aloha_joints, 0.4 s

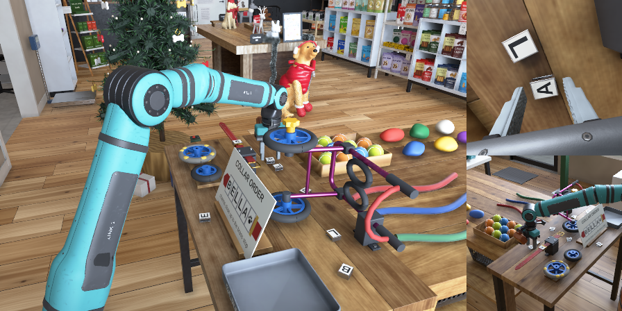R joints -44 24 84 0 71 -47, 655 570 26, 0 0 -100, -100 -2 0, 48. Camera 378 -570 598, 11 89 -44, 99 -13 -1
[-0.765, 0.423, 1.468, 0.001, 1.246, -0.825, 0.44]

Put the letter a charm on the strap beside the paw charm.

[-0.765, 0.427, 1.482, 0.001, 1.228, -0.825, 0.44]
